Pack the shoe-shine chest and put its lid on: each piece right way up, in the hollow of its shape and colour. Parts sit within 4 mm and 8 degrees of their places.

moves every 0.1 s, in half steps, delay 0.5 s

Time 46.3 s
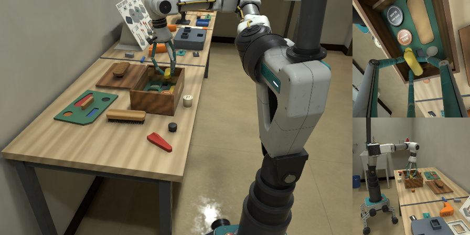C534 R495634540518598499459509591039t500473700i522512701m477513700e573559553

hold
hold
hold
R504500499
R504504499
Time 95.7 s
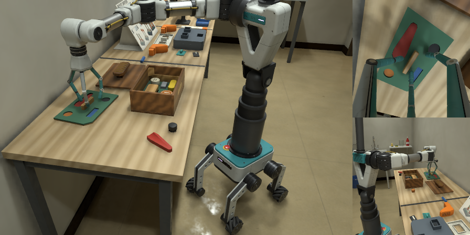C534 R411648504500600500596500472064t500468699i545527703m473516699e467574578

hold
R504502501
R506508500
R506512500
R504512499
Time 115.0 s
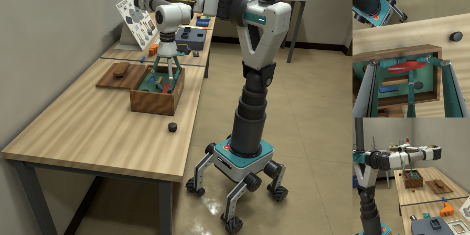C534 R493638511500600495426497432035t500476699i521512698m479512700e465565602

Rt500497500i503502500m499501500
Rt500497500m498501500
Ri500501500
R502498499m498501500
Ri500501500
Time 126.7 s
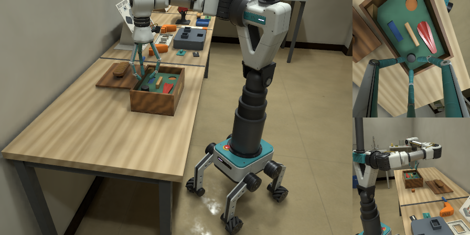C534 R470624512500600500533500406039t500474699i522513699m478513699e466562603

B487488425
B487488426
B487489430
B489490437
B491491448
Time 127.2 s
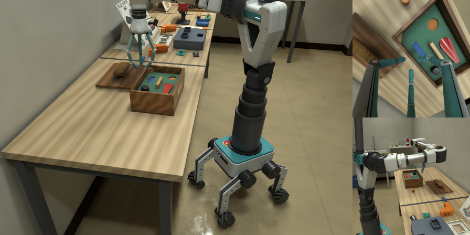C534 R464623545500600500515500401039t500474699i522513699m478513699e475562631

B494493461
B496496476
hold
hold
hold
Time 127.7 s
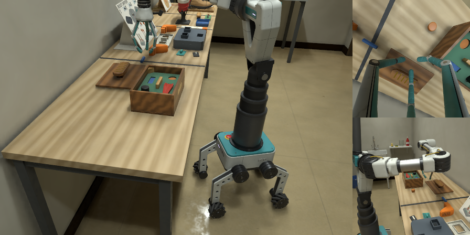C534 R465623588500600500490500400039t500474699i522513699m478513699e498562669

hold
hold
hold
hold
hold
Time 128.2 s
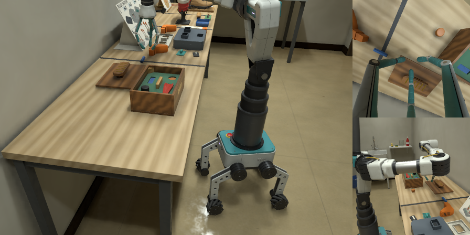C534 R467624597500600500484500401039t500474699i522513699m478513699e507562679

Rt500504500i497498500m494503500
Rt500505500i496498500m492505501
Rt500505500i496498500m492505501
Rm492505501
Rm492505501
Ri499499500m492505501
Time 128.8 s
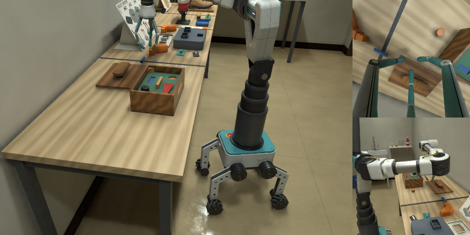C534 R467623597500600500484500401039t500474699i522513699m478513699e507562679

Rm492505500
Rm492505500
Rm492505500
Rm492505500
Rm491505500
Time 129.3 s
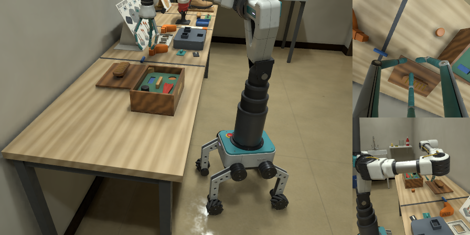C534 R467623597500600500484500401041t500480699i518511699m466520701e507562679

Rm491504499
Rm491505499
Rm492505499
R503490503500498500500m492505499
R507478510500494500500m493504499
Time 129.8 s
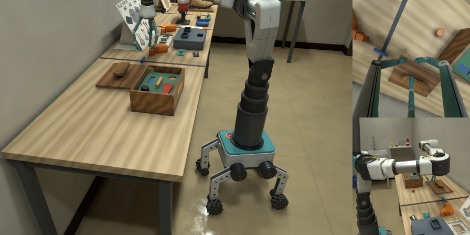C534 R467623597500600500484500401050t500480699i517510699m453528701e507562679

R506472529500484500500m494503499
R503474549500472500500m496502500
R495488564500464500500m497502500
R488504570500458500500m497502500
R487518570500456500500m497502500
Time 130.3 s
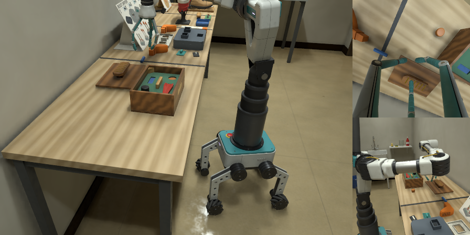C534 R467623598500600500485500401060t500480699i517510699m440535700e507562679

R484526567500454500500
R484530563502454499500
R483534559502452501500e525516530
R483536557502452501500
R482536555501454502500
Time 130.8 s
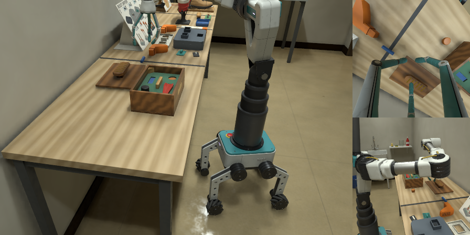C534 R466620607500600500504500400066t500480699i517510699m433539699e512562686

R483536557500454500500
R480538555500454500500
R481542557500454500500
R482546555500454500500
R484546552501458502500
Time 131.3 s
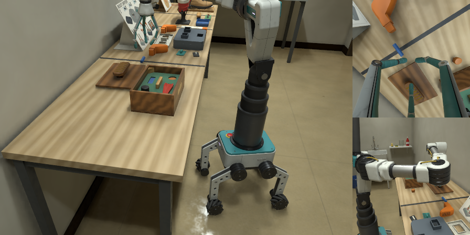C534 R462627621500600500537500407067t500480699i517510699m430540699e517566694

R486546546501462502500
R488540539501470502500
R491536527500480500500
R494526516500488500500
hold
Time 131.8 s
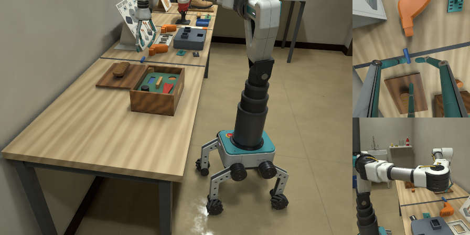C534 R458636633500600500565499424067t500480699i517510699m430540699e522571699

R501504502
hold
hold
hold
hold
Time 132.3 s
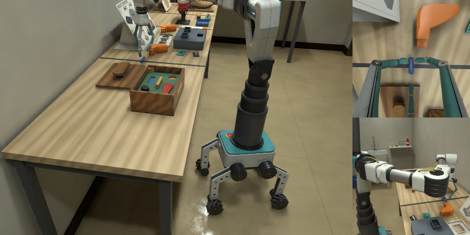C534 R455644641500600499579499439067t500480699i517510699m430540699e525575701

R504512499
R504524499
R504536501
R504534501
R504530499
R504520499
R501512498
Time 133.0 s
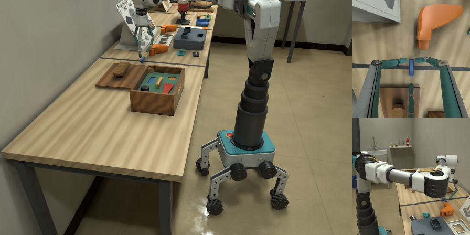C534 R455646641500600499580499440067t500480699i517510699m430540699e525575701

hold
hold
hold
hold
Rt500511500i490495500m509495500
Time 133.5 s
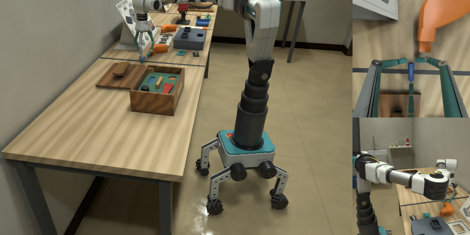C534 R455653641500600499580499440067t500480699i517510699m430540699e525578702

hold
Rt500509500m508495500
hold
Rt500503500i498498500m503498500
Rt500504499i497497500m505497500
Rt500505499i496497500m506496501
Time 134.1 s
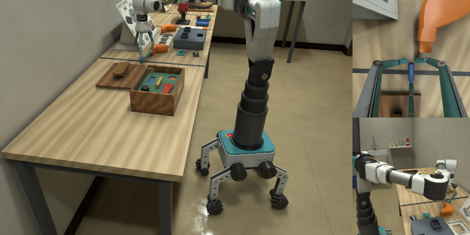C534 R455654641500600499580499440056t500486700i513507699m435538699e525578702

Ri495498500m508495501
Ri496500499m509494501
Rt500501499i497501499m511493502
hold
hold
hold
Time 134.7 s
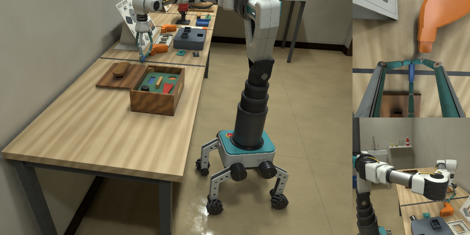C534 R455653641500600499580499440045t500492700i507503700m438536699e525578702

hold
R503482489e492488494
R503464472
R507446444t500499501i498502499m500502499
R514436417t500498501i497503497m500503498
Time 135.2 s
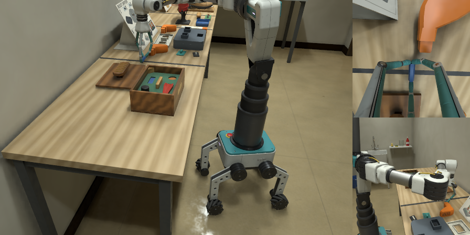C534 R455653641500600499580499440044t500492699i507503700m439534700e525578702

R522436394i495503496m500503497
R527434382502502499500i495503497
R532440377t500501500i496501499m504497500e449476444
R533440374500502500500i497499501m506494502e447472436
R535444372500502500500e448472432
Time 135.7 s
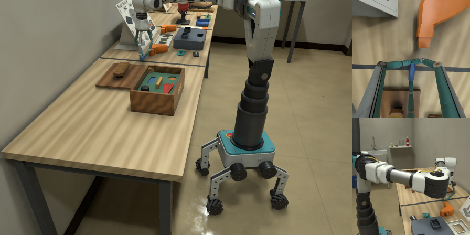C534 R455649638500600499580500439045t500492699i509504701m440534700e523576700

R535448372e448474427
R536452369500502500500
R536456369498504501500
R535460367
R533466366
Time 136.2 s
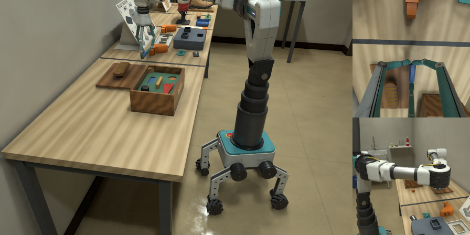C534 R461637615500600500579500439047t500491700i507506698m438537698e513571689

R532476364500502500500e458480395
R532486364e463482392
R531502367500502500500e467494391
R528518372498502501500e474502393
R523536390e480516406
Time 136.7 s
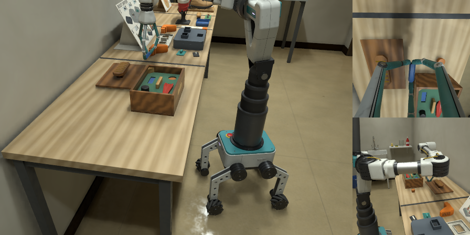C534 R468627588500600500578500437046t500491700i508505699m438535699e502566672

R516546410
R512546439
R506540461
R504524478
hold
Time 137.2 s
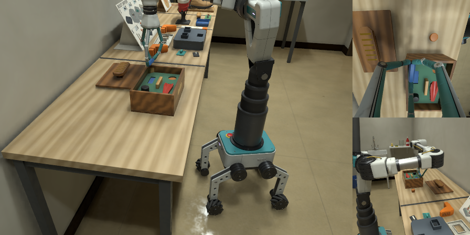C534 R474626560500600500577500436046t500491700i508505699m438535699e494563649

hold
hold
hold
R499498498500496500500
R498498499500488500500
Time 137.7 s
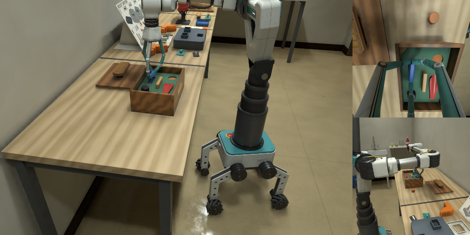C534 R476634547500600500577500436046t500491700i508505699m438535699e493567638

R498500499500484500500
R499504498
R501508498
R501512498
R501514498
R502512499
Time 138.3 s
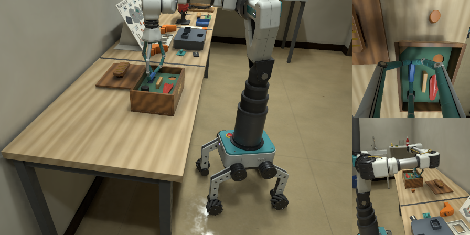C534 R476635547500600499578500438046t500491700i508504699m438535699e492567637

R502508499
hold
hold
hold
hold
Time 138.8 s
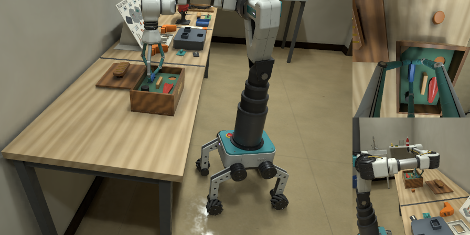C534 R475637547500600499581500442046t500491700i508504699m438535699e492569637

Rt500500499i500499500m503500501
R501500498m505500503
Rm506500503
Ri498501501m507498503
Ri497502500m507496500
R502500499502500499500i496502500m506495499
Ri495503499m502496498
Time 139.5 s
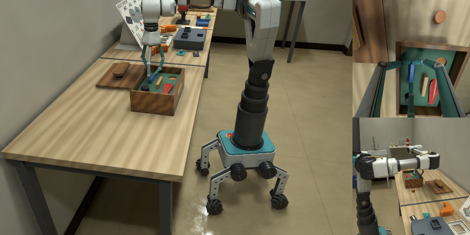C534 R475638547500600499581500442046t500491700i508504699m438535699e492569637

Rt500496500i497504499m501498498
Rt500493500i508508499m496502500
Ri508507499m497504502
Rt500491501i510505499m501503502
Rt500489503i507501501m500502502
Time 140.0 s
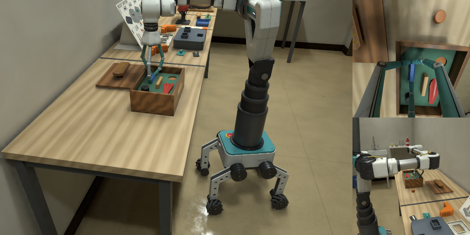C534 R475638547500600499581499442046t500491699i509504700m440535700e492570637

Rt500487503i502498501m500502501
Rt500486504i499497501
Rt500486504i497498501
Rm500501499
Rt500489503m500499499
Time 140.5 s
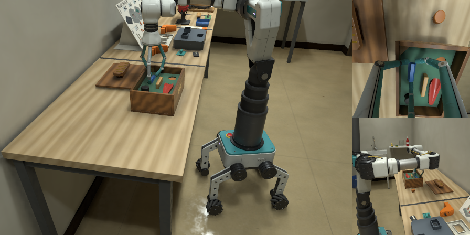C534 R475638547500600500581500442058t500487698i516511699m436537700e492569637

Rt500492502
Rt500495501
Rt500497499
Rt500498498
Rt500497498i500499500
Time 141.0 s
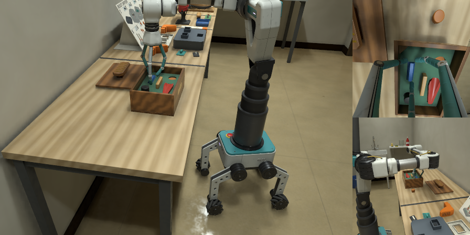C534 R476638546500600500581500442062t500482701i517509700m436539701e492569637

Rt500496500i500498500
R498498501t500495502i500497500
R498486501t500494504i501497500
R498472501t500497504i501498500
R498458501t500497504i500501500
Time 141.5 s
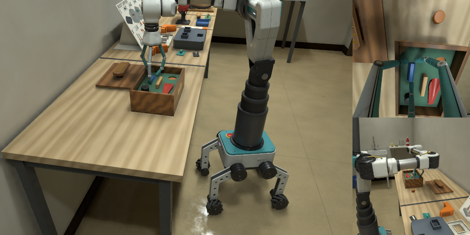C534 R475638547500600500581500442059t500485698i516509700m436538701e492569637

R500452500t500498502
R503454497t500501500i500502500
R503460497t500502498i501502500m499500500
R503474497m499500499
Rt500501498i500502499m498500499
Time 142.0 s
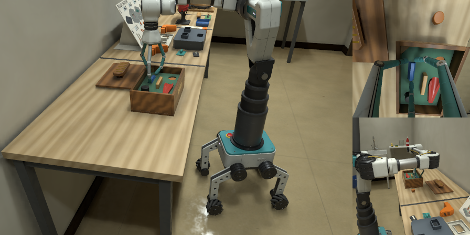C534 R475636547500600500581500442060t500483701i517506700m436538701e492569637

Ri500501499
hold
hold
R502496499t500496500i505503500
R502490501t500486500i509505500m505497500
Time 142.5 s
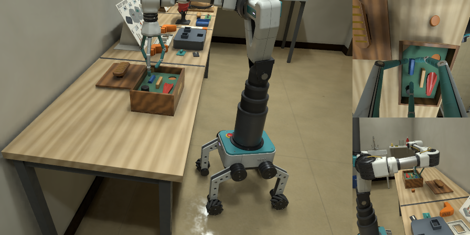C534 R475628547500600500581500442061t500484700i517509700m435538700e493565637

R505482505i508505500m510494500
R509480510501498502500t500491500m510494500
R516484518500496500500m510494500
R525490530500492500500m510494500e505494538
R535494542500490500500m510494500e506496552
R545496558500486500500m510494500e510500566
R554498568500484500500m510494500e514502573
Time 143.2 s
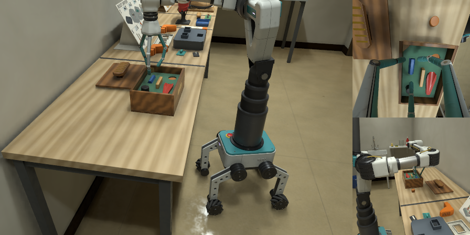C534 R475627547500600500581500442071t500473700i524514699m439535700e493564637

R558500573500482500500m510494500
R561506576502482499500m511494500
R561512576502480499500m511494500
R560518574501482498500t500501500i499499500m501500500
R558528565501482498500t500507498i491495498m507496498
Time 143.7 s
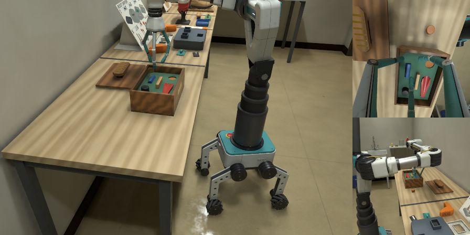C534 R480625554500600500584500446062t500470700i526515699m455526700e494562645

R551538554501486498500t500499500i501500500m502499500
R539550535502490499500t500498500i502501500m504498500
R528556519t500496501i505503501m502499501
R516558506500496500500
R510552497500498500500
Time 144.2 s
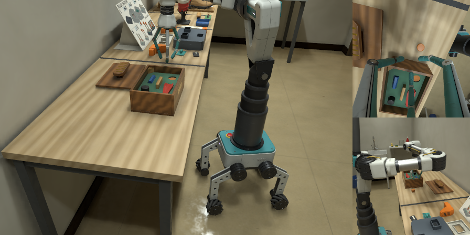C534 R492627570499600500591501458050t500470700i526515699m470517700e498564661

R507542494
R504532493
hold
hold
hold
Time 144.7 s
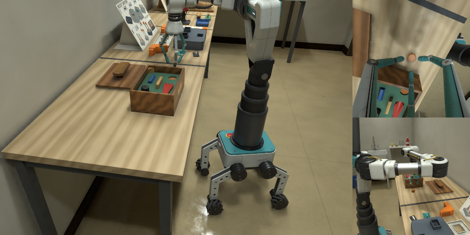C534 R499637578500600500593500464047t500470699i526515699m474515699e501571669

hold
R504514499e502504508
R504526499
R504536499
R502534499
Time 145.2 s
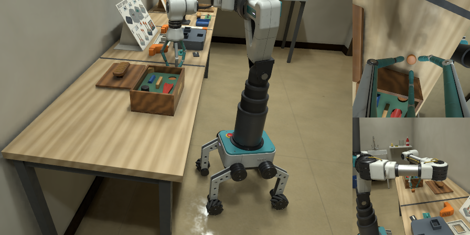C534 R500643577500600500594500465047t500470699i526515699m474515699e501575669

R502528499
R502520499
R501512498
hold
hold
hold
